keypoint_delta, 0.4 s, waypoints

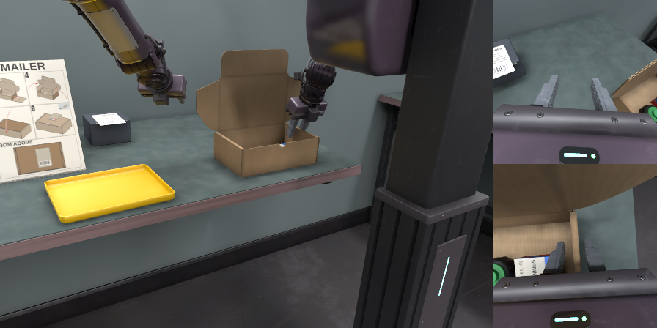R 167 380 1224, -21 91 37, 87 -1 50, 31. L -192 268 1120, 6 52 85, 100 -1 -6, 51. Base. Camera 447, 2 37 93, 100 -4 0

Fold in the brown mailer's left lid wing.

R500506502498501501498501501 L494499506502496501503495504 B500500500
